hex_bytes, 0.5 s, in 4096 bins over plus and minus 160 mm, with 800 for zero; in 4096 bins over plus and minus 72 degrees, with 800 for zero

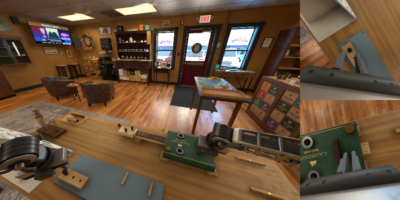R 283 456 346, 13 91 40, 95 0 -31, 12. L -363 425 239, -16 93 33, 89 -1 46, 29. Base. Camera 518, 0 44 90, 100 0 0

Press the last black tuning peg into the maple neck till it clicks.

800800800800800800E4B7F37EF95180A7F47F4BC6800800800
